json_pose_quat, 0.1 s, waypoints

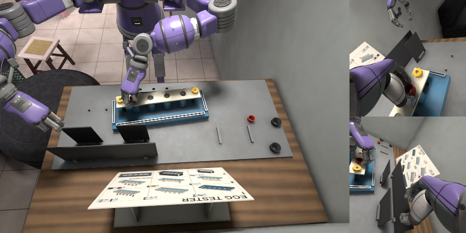R 649 -243 234, 0 0 -100, 53 85 0, 38, tips 15 20 124, 24 73 126, 6 74 125, -10 40 66. L 493 -4 143, 0 0 -100, -86 51 0, 35, tips 15 -22 125, 23 -72 125, 7 -72 125, -10 -40 66. Base. Camera 966 133 797, -49 4 -87, 6 100 1
{"right": {"position": [0.649, -0.243, 0.234], "rotation": [0.001, 0.275, 0.961, 0.002], "gripper": 0.038, "thumb": [0.015, 0.020, 0.124], "index": [0.024, 0.073, 0.126], "middle": [0.006, 0.074, 0.125], "ring": [-0.010, 0.040, 0.066]}, "left": {"position": [0.493, -0.004, 0.143], "rotation": [0.001, 0.497, -0.868, 0.001], "gripper": 0.035, "thumb": [0.015, -0.022, 0.125], "index": [0.023, -0.072, 0.125], "middle": [0.007, -0.072, 0.125], "ring": [-0.010, -0.040, 0.066]}, "base": [0.000, 0.000, 0.000]}

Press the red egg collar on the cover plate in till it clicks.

{"right": {"rotation": [0.001, 0.279, 0.960, 0.002], "gripper": 0.039, "thumb": [0.014, 0.020, 0.125], "index": [0.024, 0.074, 0.125]}, "left": {"position": [0.493, -0.004, 0.139], "rotation": [-0.004, 0.497, -0.868, -0.001], "gripper": 0.031, "thumb": [0.015, -0.025, 0.125], "index": [0.023, -0.070, 0.126], "middle": [0.007, -0.069, 0.125], "ring": [-0.010, -0.041, 0.066]}}
